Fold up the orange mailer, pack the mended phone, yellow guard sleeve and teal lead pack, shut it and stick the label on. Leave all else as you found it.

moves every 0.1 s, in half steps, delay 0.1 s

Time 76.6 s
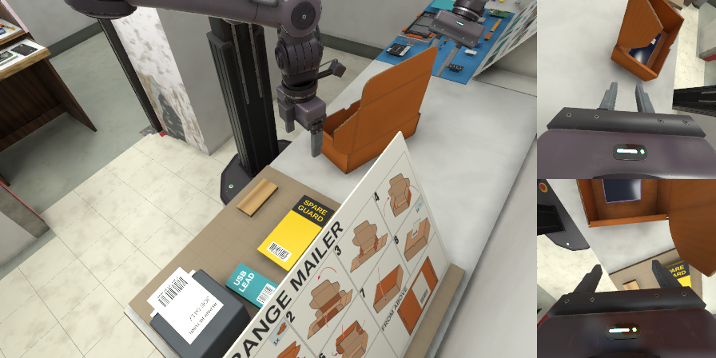C550 R502633384501600500553499415091e435534375 L587627432451579463419475554033e602553529

R473500395501480502500
R498500387500476500500
R511498386498474501500e541496498
R513498391498474501504e553496499
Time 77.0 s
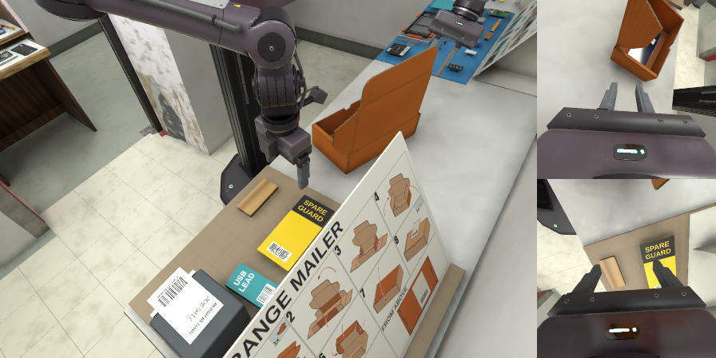C550 R495633361500600501565500424094e429534375 L587627432451579463419475554033e602553529

R510496408497476499500e551500499
R506498430499482498500
R504498462499490498500
R499500489
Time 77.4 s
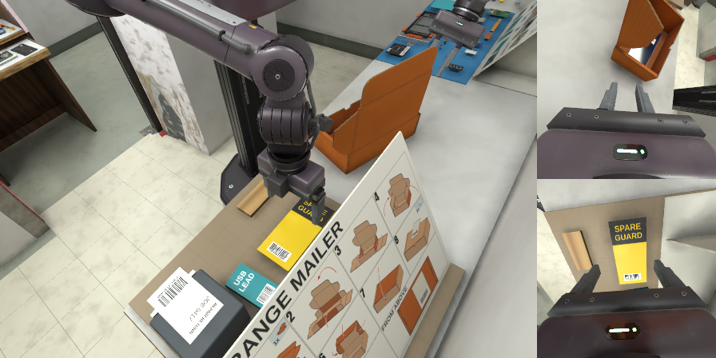C550 R498633340500600500577500436098e438534375 L587627432451579464419475554033e602553529

R496500502498500501500
hold
R499502503
R499526503
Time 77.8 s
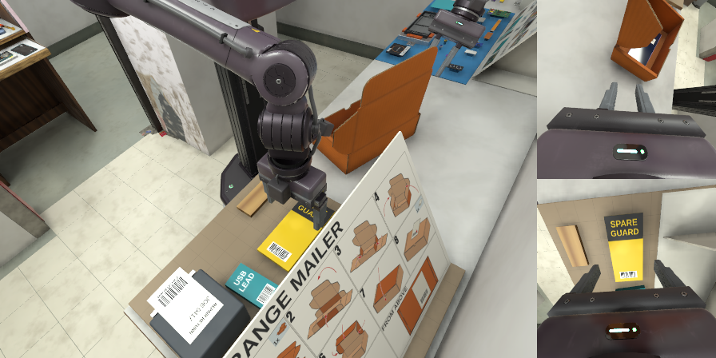C550 R498633338500600500578500437098e439534375 L587627432451579463419475554033e602553529

R497552504500502500500e513542494
R497564504e513548494
R496560502e516542497
R498546501
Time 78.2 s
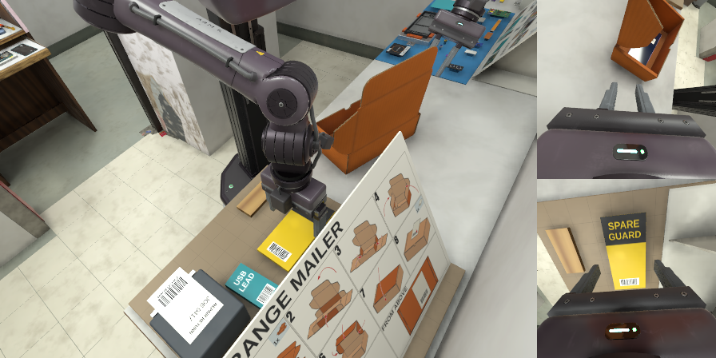C550 R498643339500600500577500436098e440541374 L587627432451579464419475554033e602553529

R499532503
R496518502
R496510502
hold
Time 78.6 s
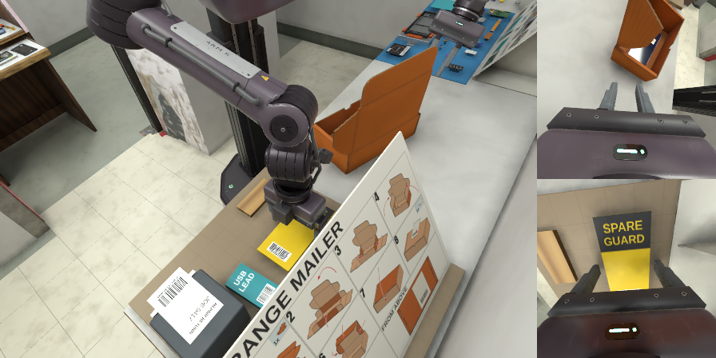C550 R498651339500600500577500436098e442545374 L587627432451579464419475554033e602552529

hold
R498498501500500500497
hold
hold
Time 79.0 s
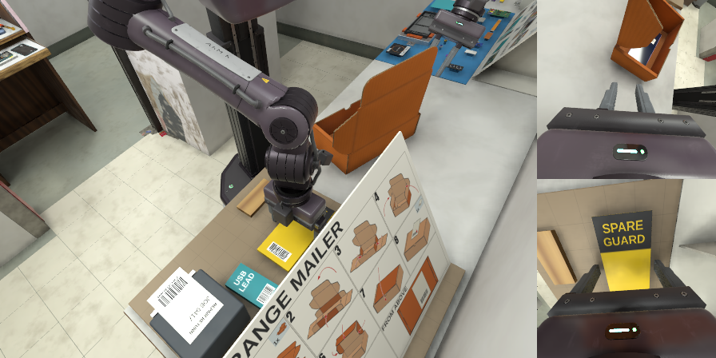C550 R498651338500600500577500436098e442546374 L587627432451579464419475554033e602552529

R496498502500500500497
hold
R498498501500500500497
hold
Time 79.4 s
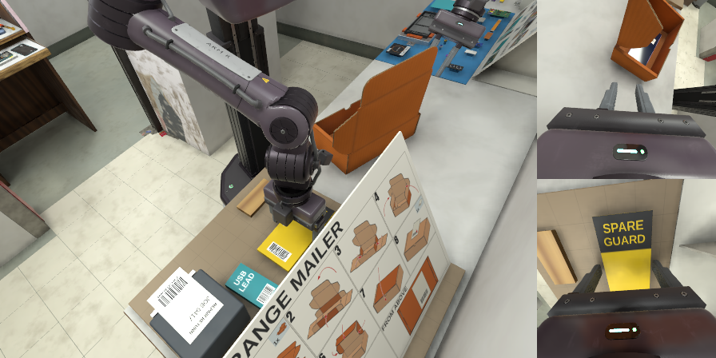C550 R498651339499600500577500436089e442546374 L587627432451579463419475554033e602552529

R498500501500500500497
hold
R496498502499500498497
hold
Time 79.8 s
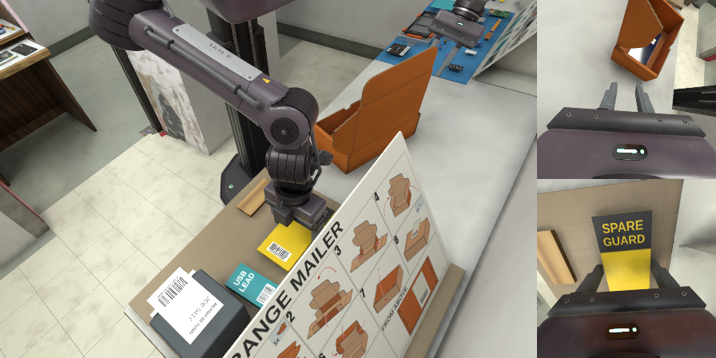C550 R498652339500600500577500436083e442546374 L587627432451579464419475554033e602552529

R498498501500500500497
hold
R498500501500500500497
hold
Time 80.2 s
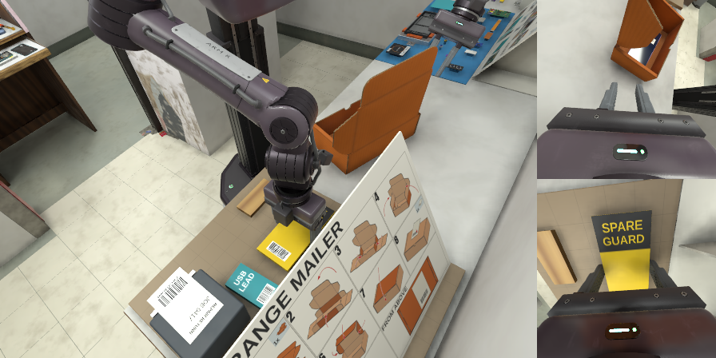C550 R498651338500600500577500436079e442546374 L587627432451579464419475554033e602552529

hold
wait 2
R496478502
R497454504
R496426515500502500500
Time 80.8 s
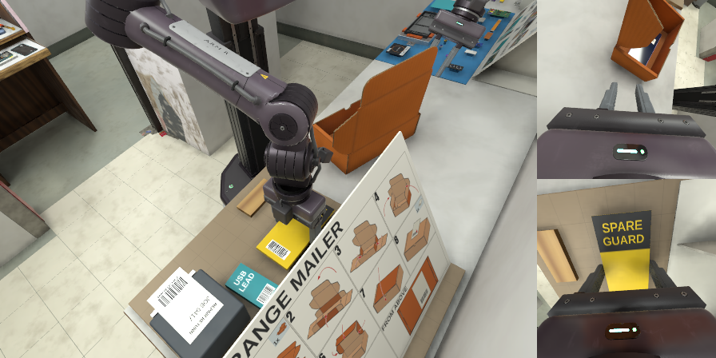C550 R498648338500600500577500436079e442545374 L587627432451579464419475554033e602552529

R495412531500506500500
R490436565500516500500e464466504
R487470596500522500500e462486503
R485490610500526500500e463498502
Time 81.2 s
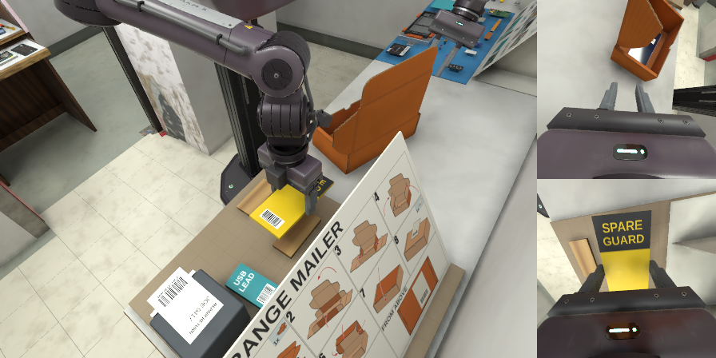C550 R497634349500600499572500430079e434537374 L587627432451579464419475554033e602552529

R486496612502526499500
R497500611502524499500
R513502607501522502500
R542502595501516502500
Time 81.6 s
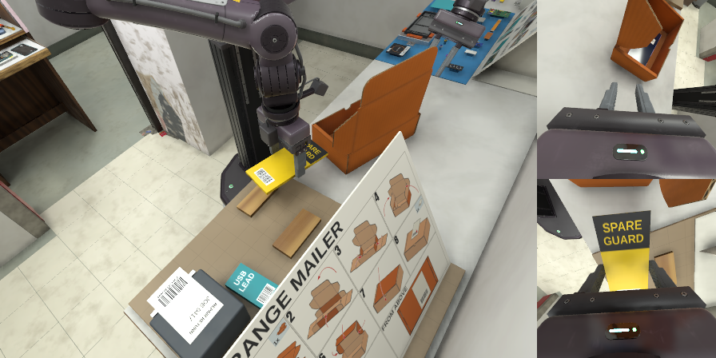C550 R496633373500600499557499418079e427537375 L587627432451579463419475554033e602553529

R571500581502508499500e581500498
R587500569e604488507
R594500559e613480518
R593500557
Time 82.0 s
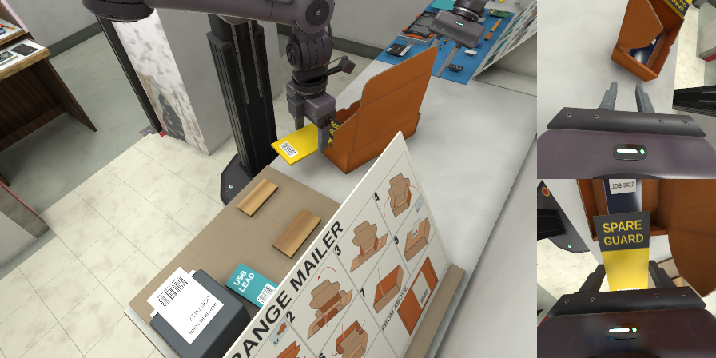C550 R513633390500600500552500415079e443536375 L587627432451579464419475554033e602553529

R593500557
R593500557
R591500553
R577500547e579506543
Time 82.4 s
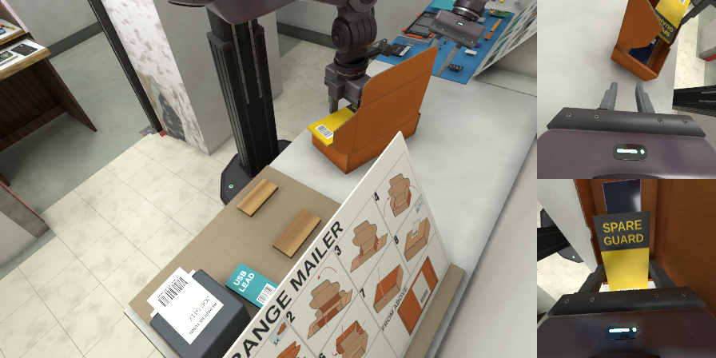C550 R534634403499600500553500415079e466537381 L587627432451579464419475554033e602553529

R558498536
R529496517
R504498505
hold
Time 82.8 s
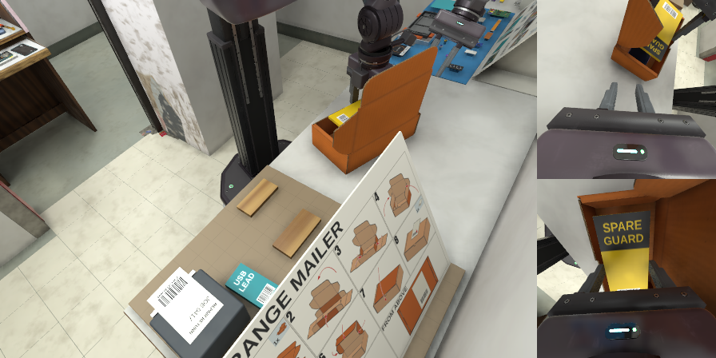C550 R545634409499600500553500415079e479538388 L588627432451579463419475554033e602553529

hold
R498512501
R499528503
R496542502
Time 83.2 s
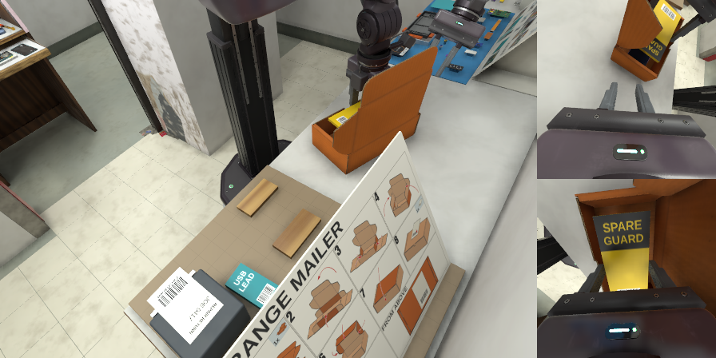C550 R545636409500600500552500415079e479539388 L587627432451579463419475554033e602553529

R497552499
R497558499
R496556502
R496542502
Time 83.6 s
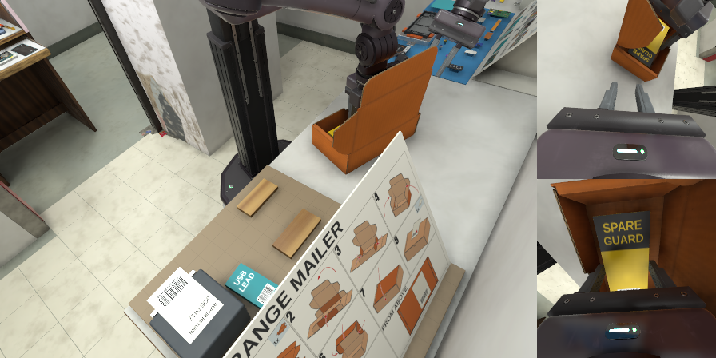C550 R545648409500600500553500415079e481546389 L587627432451579464419475554033e602553529

R498528501
R497516499
R496510500500500500507
hold
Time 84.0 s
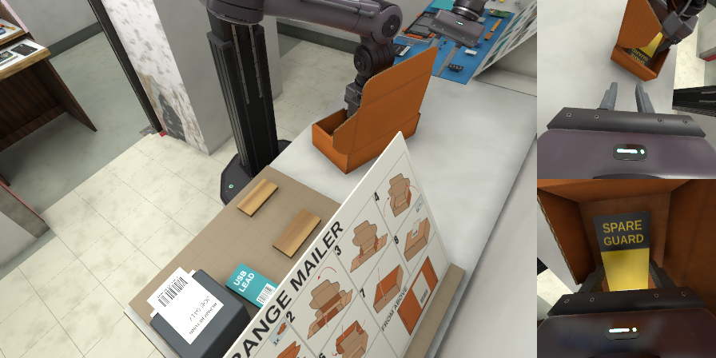C550 R545653409500600500552500415079e482550390 L587627432451579463419475554033e602553529

hold
hold
hold
hold
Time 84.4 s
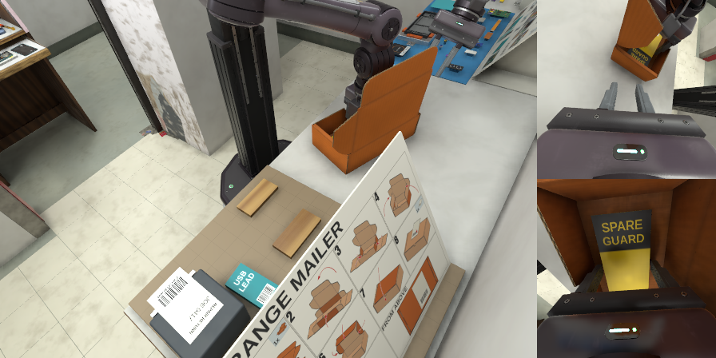C550 R545654409500600500552500415086e482550390 L587627432451579464419475554033e602553529

hold
hold
hold
hold
R498468501e500480500
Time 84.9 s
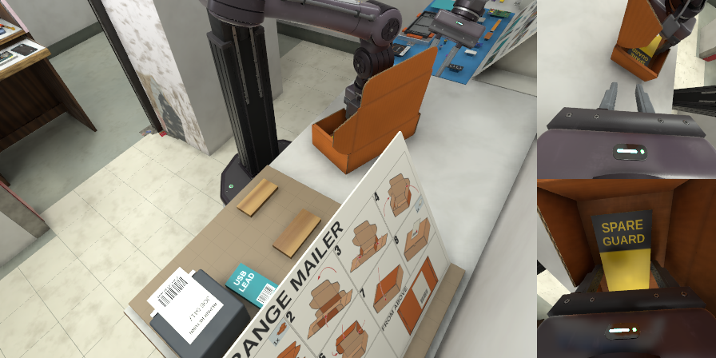C550 R545654409500600500552500415086e482550390 L587627432451579463419475554033e602553529

R498436501e497458499
R493410499
R483402493500500500503
R452430475
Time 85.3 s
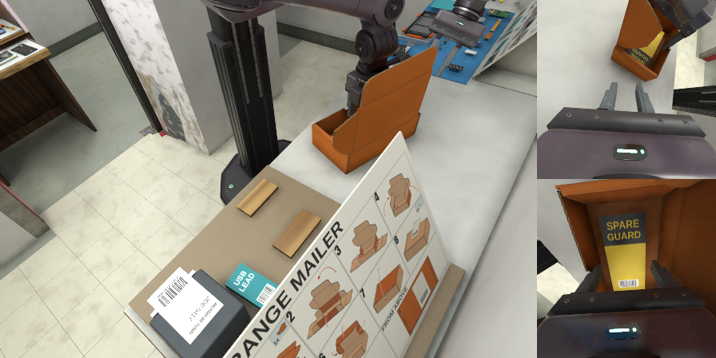C550 R545642409500600500552500415086e480542388 L588627432451579463419475554033e602552529

R418464456500500500504
R401484444e408482458
R399490440e408484467
R399492445e404490472
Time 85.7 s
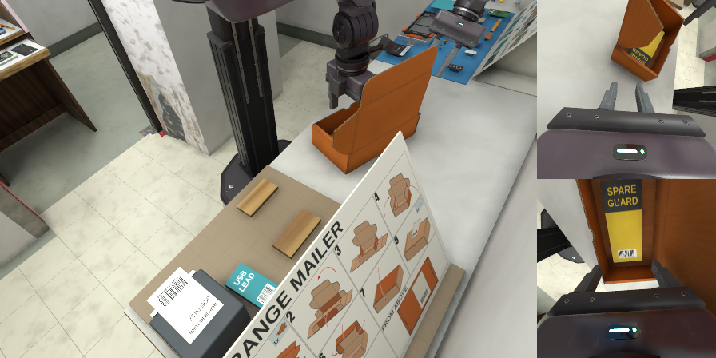C550 R530632400500600500553499415090e463535380 L587627432451579464419475554033e602552529

R402492446500500500504e403492479
R401494444e400494487
R399492445e400494496
R399492445
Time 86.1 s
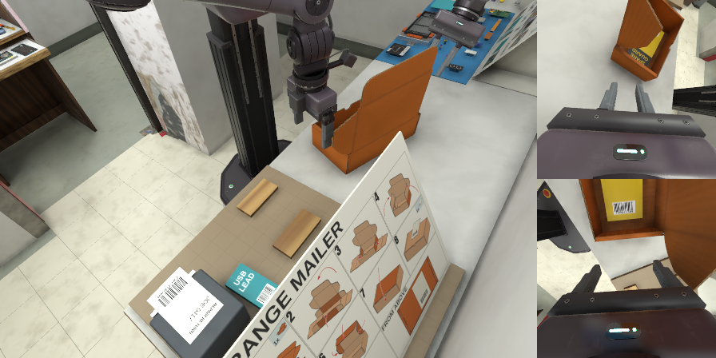C550 R508630387500600500553499415094e440533375 L587627432451579463419475554033e602553529

R402492441501500502504
R411494432501498502500
R423494420498492501503
R447496406498486501500e469498509
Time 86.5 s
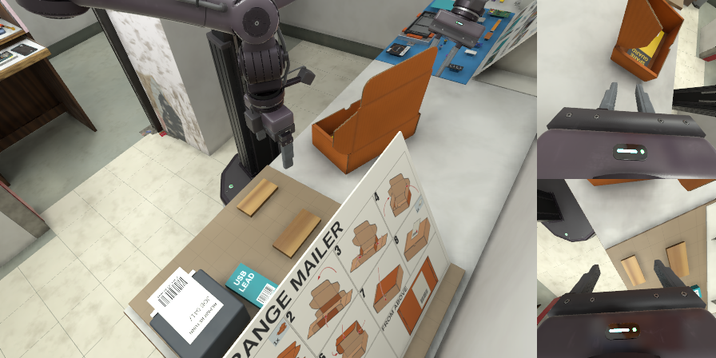C550 R487628374500600500553500415098e418534377 L587627432451579463419475554033e602553529

R468498395500482500500e503492501
R484498390500480500500
R490498389498478501505
R491498391498476501500
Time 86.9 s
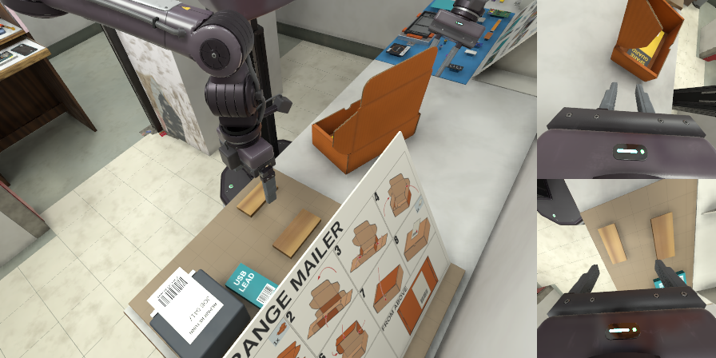C550 R478628351500600500564500423101e414533378 L587627432451579464419475554033e602552529

R491498391498476501500
R490498389498478501500
R492500393500478500504
R494498407499480498500
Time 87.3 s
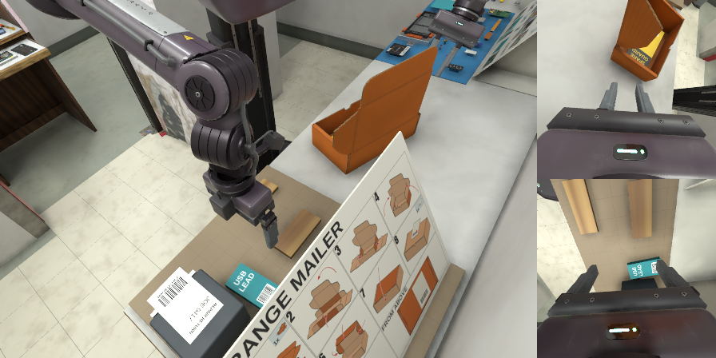C550 R476628326499600500576501435106e427534375 L587627432451579464419475554033e602552529

R495498431497486499500
R496498464498492501500
hold
R497498504
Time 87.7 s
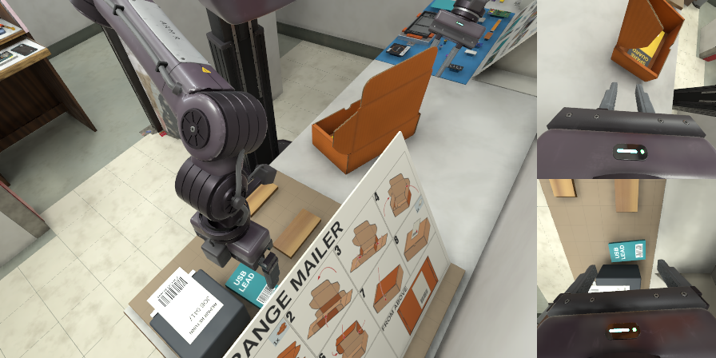C550 R475628310500600501583501444110e441538374 L587627432451579464419475554033e602552529

hold
hold
hold
R498500505
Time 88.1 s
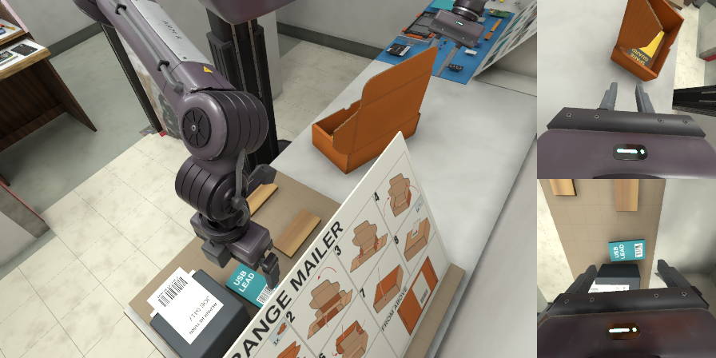C550 R475628310500600500583501444110e441538374 L587627432451579463419475554033e602552529

R499500507
hold
hold
hold
R496524502499500498500
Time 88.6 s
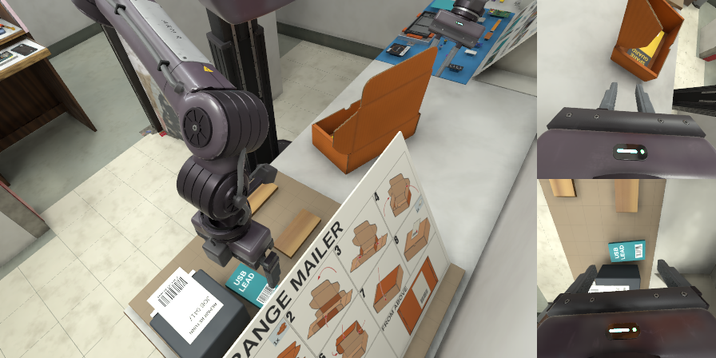C550 R476628310499600500583501444110e441538374 L587627432451579464419475554033e602552529

R498550501e511546495
R497558499
R497558499
R499558503
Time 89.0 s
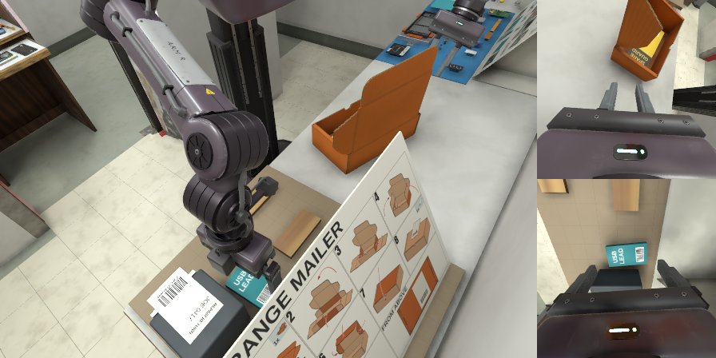C550 R475637310500600500583500444110e442544374 L587627432451579463419475554033e602552529

R500556504e525552506
R497546504
R495532504
R499516503
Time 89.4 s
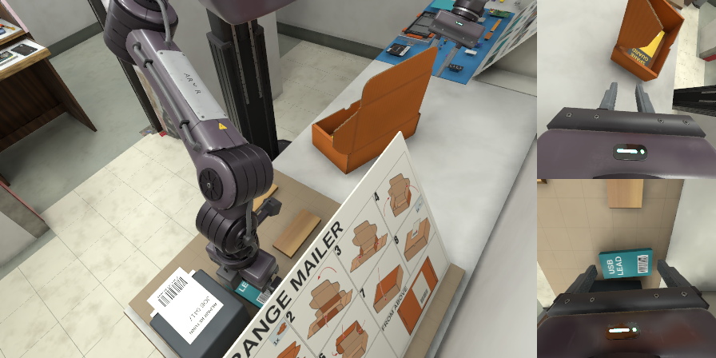C550 R476650309500600500583500444110e445554374 L587627432451579464419475554033e602553529

R499510503
hold
hold
R495498504500500500497
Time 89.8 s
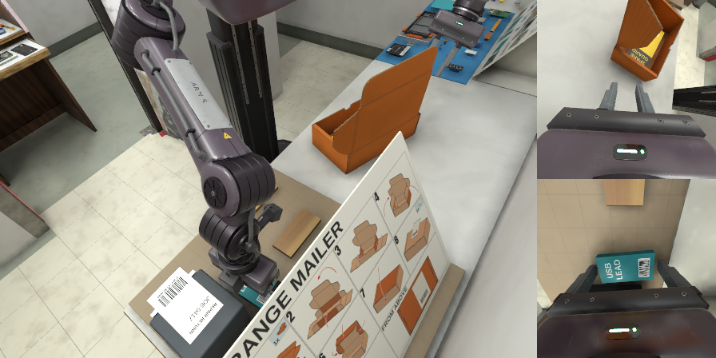C550 R476652309500600500583500444110e447556375 L587627432451579464419475554033e602553529

hold
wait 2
R498498505500500500497
hold
R498498505499500498497
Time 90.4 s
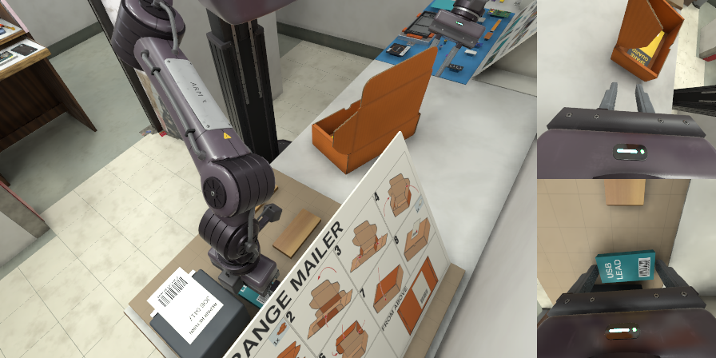C550 R476652309500600500583500444104e447556375 L587627432451579464419475554033e602553529

R497498504
R497498504500500500497
hold
R498498505500500500497
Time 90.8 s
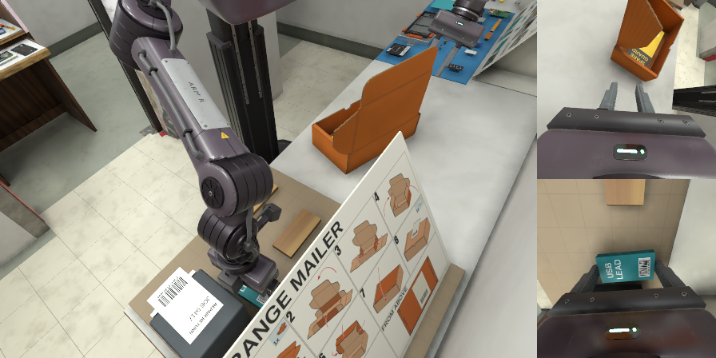C550 R476652309501600500583499444098e446556374 L587627432451579464419475554033e602553529

hold
R495498504500500500497
hold
hold
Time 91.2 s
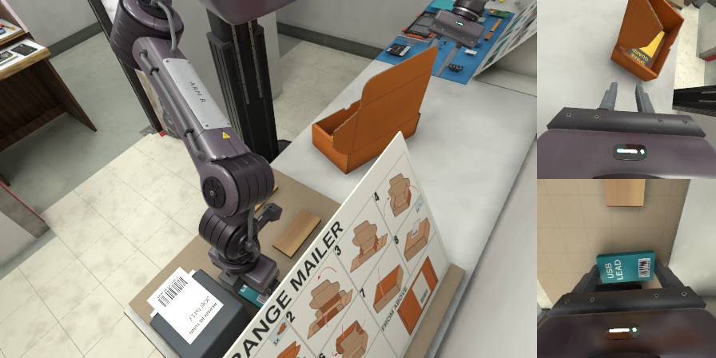C550 R476652309500600500583500444095e446556374 L587627432451579464419475554033e602553529

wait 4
R498496505
hold
hold
hold
R497478504
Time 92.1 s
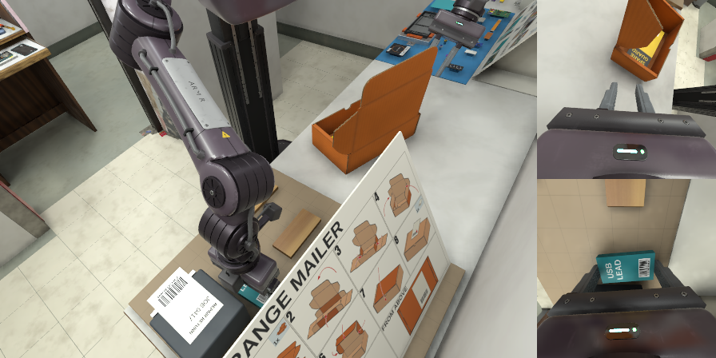C550 R476652310500600500583500444094e446555374 L587627432451579464419475554033e602553529

R497452504
R497418504
R495400509500504500500
R498412532500522500500
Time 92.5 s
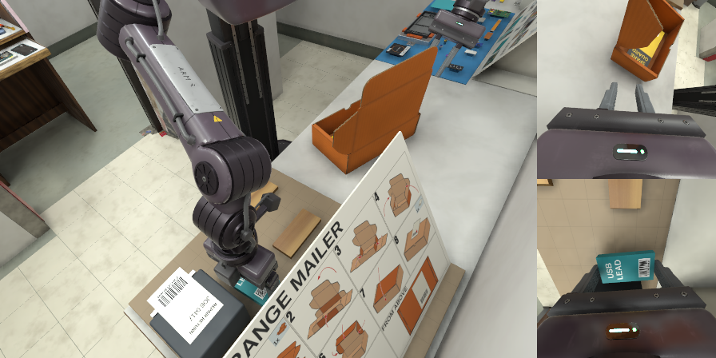C550 R476642309500600500583500444094e442549374 L587627432451579464419475554033e602553529

R501438555500542500500
R501468571500556500500e442474504
R503490579502564499500e447486506
R505500582502568499500e453492508
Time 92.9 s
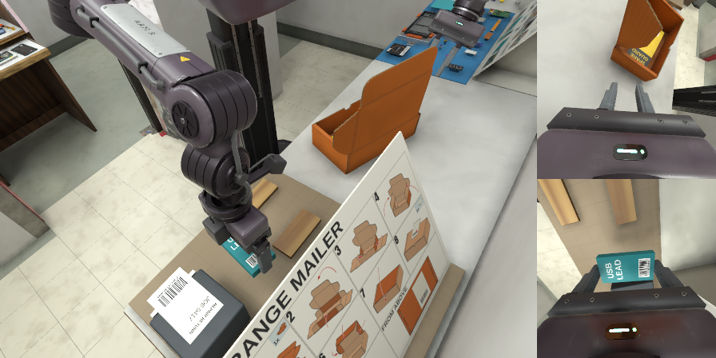C550 R476628320500600499564499423094e428539374 L587627432451579463419475554033e602553529

R505500582502568499500e461494508
R505498582502568499500e470490508
R504498585502568499500e475490508
R503500583500568500500e478498506
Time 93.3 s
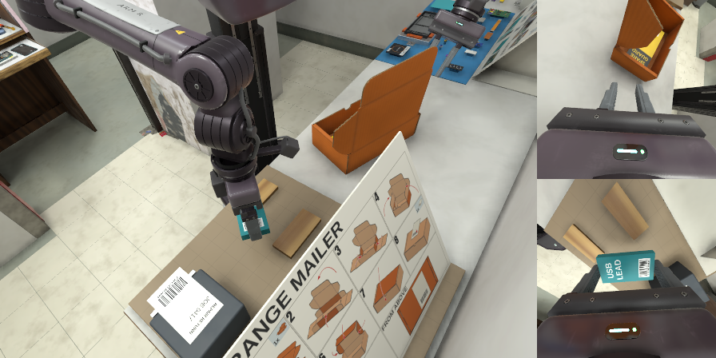C550 R478628337501600499517499402094e417537377 L587627432451579464419475554033e602553529

R503500583500570500500e485496505
R505500582502570499500e487496504
R508500583502568499500e492504502
R522500590502564499500e510496497
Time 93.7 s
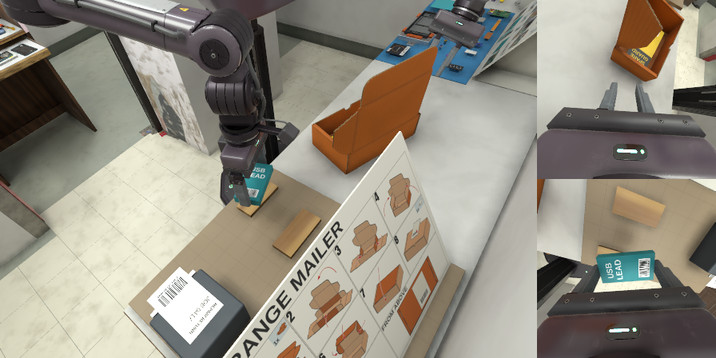C550 R479628356500600499465499406094e412536378 L587627432451579464419475554033e602552529

R539502592502558499500e534486492
R561504584502540499500e562490485
R583506573502522499500e587496482
R593508566e607500485
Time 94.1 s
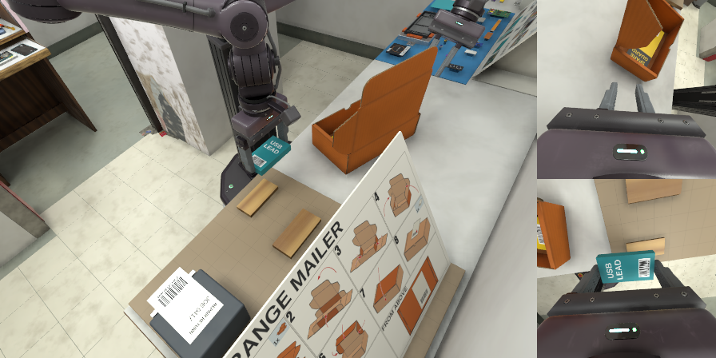C550 R488629375500600499430500428094e418535377 L587627432451579464419475554033e602553529

R596506560500502500500
R595506558
R594506559
R594506559e607508519
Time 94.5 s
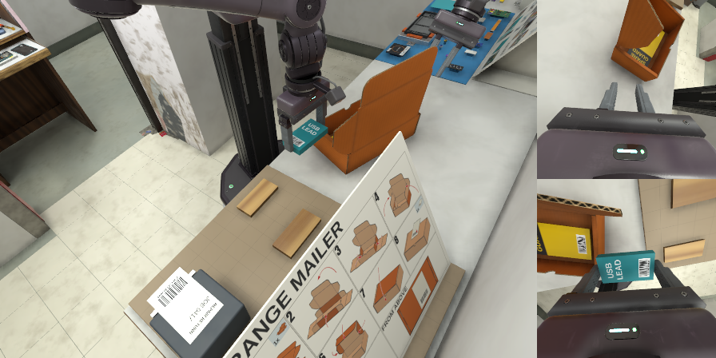C550 R509631389500600499427499431094e442535375 L588627432451579464419475554033e602552529

R594506559e604508527
R594506559e602512535
R591506558e596512542
R577504547e580514541
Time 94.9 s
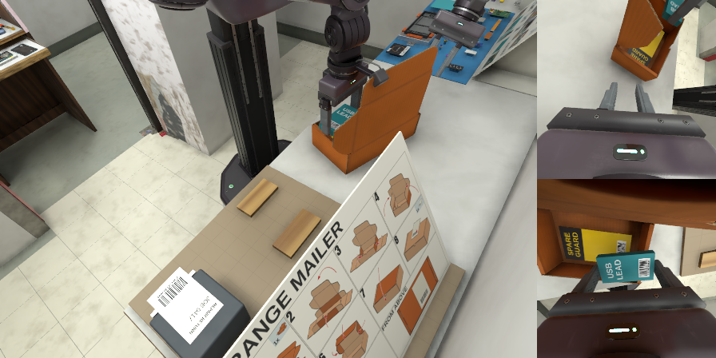C550 R531632402500600499427499431094e465537381 L587627432451579464419475554033e602553529

R558504536e560510535
R528502520
hold
R497498499
